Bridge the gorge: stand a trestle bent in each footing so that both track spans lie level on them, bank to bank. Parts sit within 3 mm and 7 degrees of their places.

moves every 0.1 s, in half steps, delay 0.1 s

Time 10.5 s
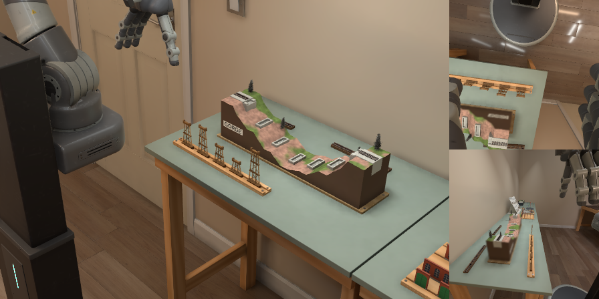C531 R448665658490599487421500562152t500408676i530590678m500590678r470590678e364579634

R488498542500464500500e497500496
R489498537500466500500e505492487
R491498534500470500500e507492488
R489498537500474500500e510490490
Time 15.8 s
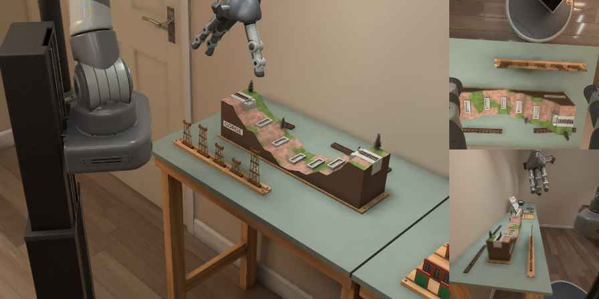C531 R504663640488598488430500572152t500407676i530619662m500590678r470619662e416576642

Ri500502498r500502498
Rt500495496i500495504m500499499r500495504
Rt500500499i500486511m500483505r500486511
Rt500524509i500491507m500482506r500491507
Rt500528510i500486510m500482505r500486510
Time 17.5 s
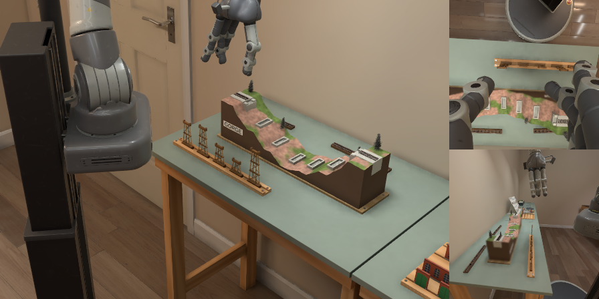C531 R504663639488598488430500572063t500450683i530572687m500537683r470577685e417576642

R515528490501516498500t500511497m500495498r500492502
R517548489504528497500t500511496i500506498m500495497r500491502
R517554489504540497500t500511496i500501500m500495497r500492501e526526544
R517552489503548495500t500510495m500495497e525534555
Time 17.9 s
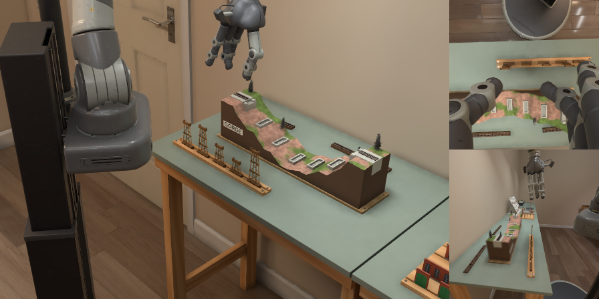C531 R507668638487599490440500580047t500461681i530578685m500531681r470570687e420577645

R516552488504552493500r500495500e524536552
R515552490504552493500i500498500r500493500e523538549
R516552488504552493500i500497501r500493500e523542549
R515552490503552495500i500496501r500493500e523544549
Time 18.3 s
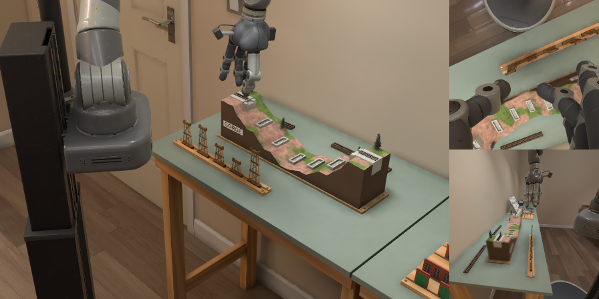C531 R511680635488599498475499597033t500471676i530576686m500527678r470562687e426585657

R515552490501554494500i500494501r500493500e522550551
R515552490500552491500i500498500r500493500e520554550
R513552489500552491500i500497500r500493499e519558549
R512552491499552493500i500495501r500494499e520562547
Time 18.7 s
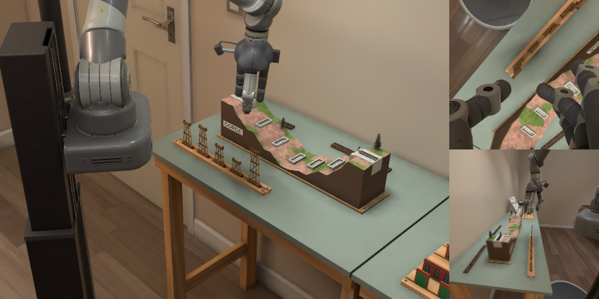C531 R515694633494600503521498598032t500471676i530570687m500526678r470552687e433600671

R512554491499552493500i500493501r500495499e518568546
R514554492499550493500i500493501r500494499e517570544
R511554492498548495500r500494499e517572539
R510552494497540496500i500495500r500495498e514568533
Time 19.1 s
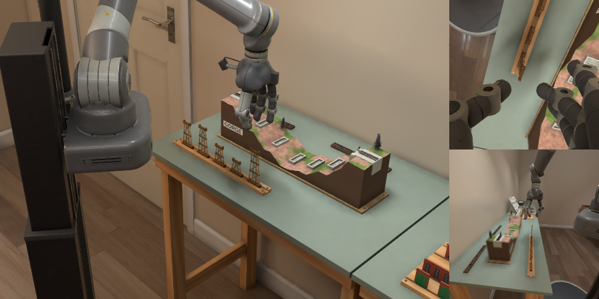C531 R518706631500600504557497582032t500471676i530563688m500526678r470545686e438615680

R511554492497528496500i500495500r500495498e515560527
R508550493499516497500i500495500r500495498e518544517
R505540496501506498500i500495500r500494498e515530510
R501526498i500495499r500494498
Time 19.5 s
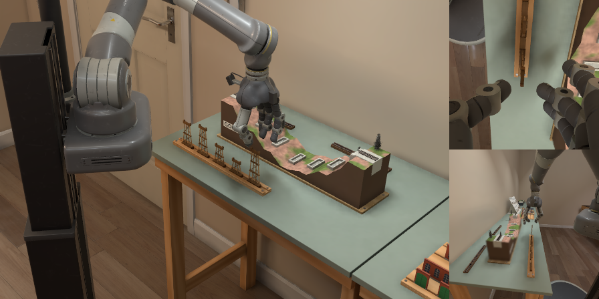C531 R520717630502600502572497569032t500471676i530557688m500526678r470538684e442626685

R500510500i500495499r500494498
Ri500495499r500495498
Ri500494499r500495497
Ri500494499r500496497
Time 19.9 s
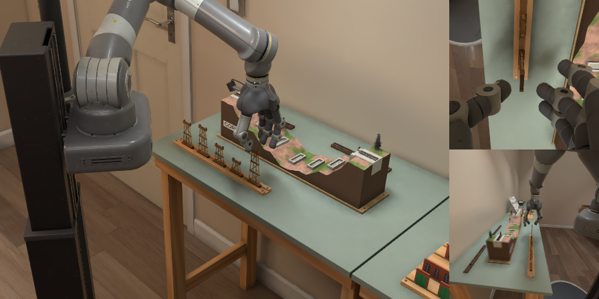C531 R520720630502600502572497569032t500471676i530551687m500526678r470531681e442627685

R498508499i500494499r500496497
R498522499i500494499
R499530497i500494498
R499528497i500494498
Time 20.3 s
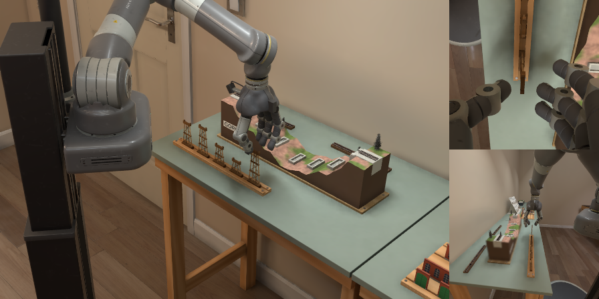C531 R520722630502600502572497570032t500471676i530544686m500526678r470527678e442628685

R498518499i500495498
Ri500494498
R500502500i500494498
Ri500494498
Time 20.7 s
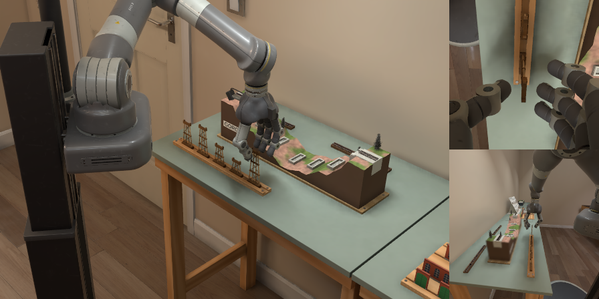C531 R520726629502600503572497570032t500471676i530537683m500526678r470526678e443630686

Ri500495497
Rt500514500i500495497m500491501
Ri500496497
Ri500497498m500491500
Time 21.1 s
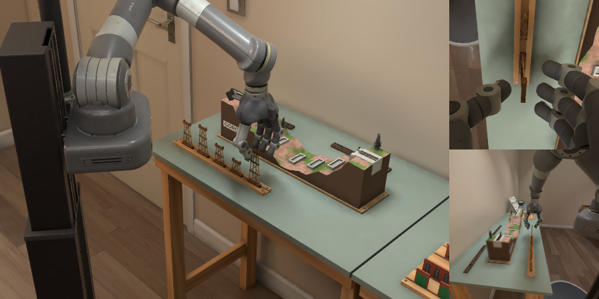C531 R520726629502600502572497570024t500476676i530529680m500523679r470526678e443630686

Ri500498499m500488498
Rm500490498
hold
Rt500501500m500495499
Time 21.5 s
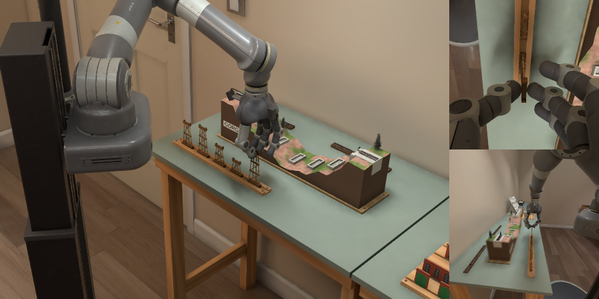C531 R520726629502600502572497570005t500484676i530527678m500512678r470526678e443630686

Rt500502500m500493498
Rt500503500m500491497
Rt500505500m500490496
Rt500506499m500490495
Rt500507498m500489495
Rt500508496m500489494
R500492500
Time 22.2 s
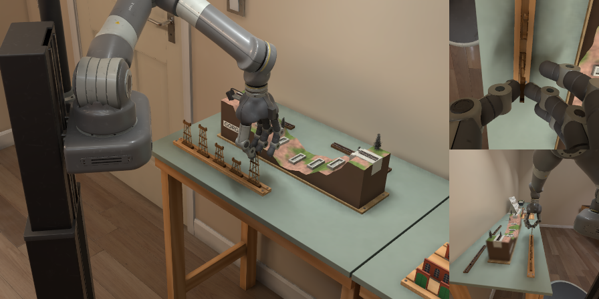C531 R520726629502600502572497570001t500485677i530527678m500509677r470526678e443630686

R502476501e492490498
R510468508500496500500e492486498
R520474518500490500500
R528484527500480500500
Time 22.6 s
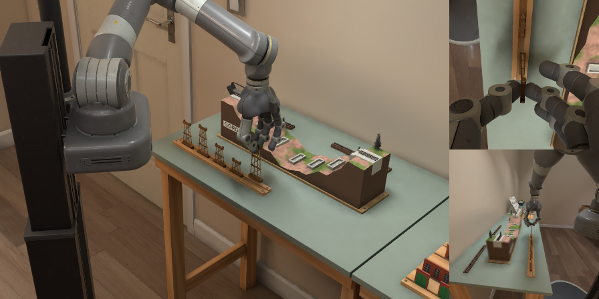C531 R522721631503600502570496571001t500485676i530527678m500509677r470526678e442628685

R532490529500466500500
R532492529500454500500e514476487
R531494526500448500500e517476486
R532494529501448498500e518474485
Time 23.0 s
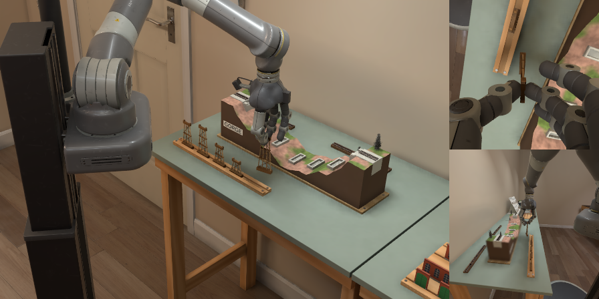C531 R529719638501600503542497591001t500485676i530527678m500509677r470526678e446622682

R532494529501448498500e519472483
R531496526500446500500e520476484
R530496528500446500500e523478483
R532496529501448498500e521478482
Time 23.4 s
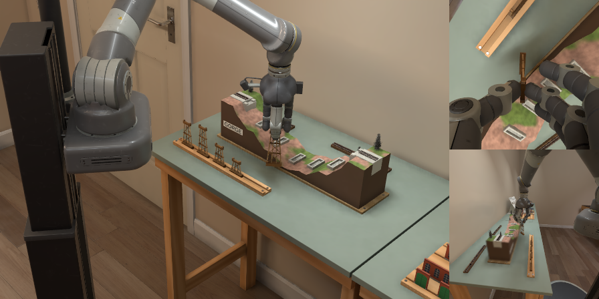C531 R536718644500600503502497600001t500485676i530527678m500509677r470526678e451617678

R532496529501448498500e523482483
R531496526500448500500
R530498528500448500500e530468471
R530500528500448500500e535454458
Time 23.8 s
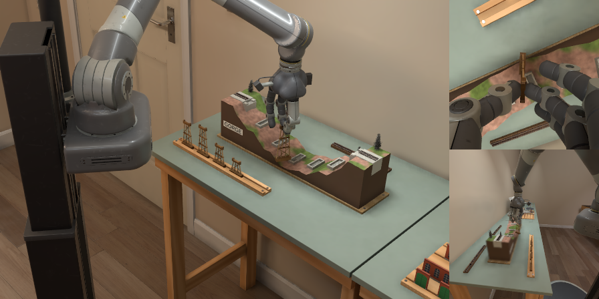C531 R543718651498600503462497592001t500485676i530527678m500509677r470526678e456611674

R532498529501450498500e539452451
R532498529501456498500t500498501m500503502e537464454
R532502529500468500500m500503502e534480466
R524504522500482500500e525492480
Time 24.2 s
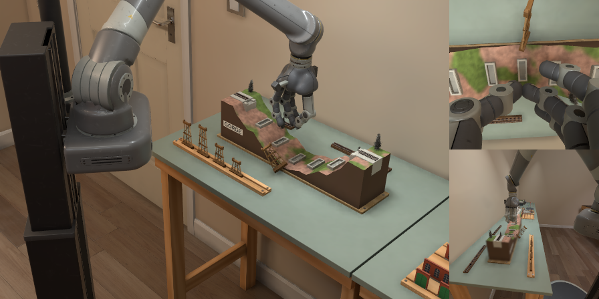C531 R550718656498600503435497576000t500486676i530527678m500507676r470526678e463604666

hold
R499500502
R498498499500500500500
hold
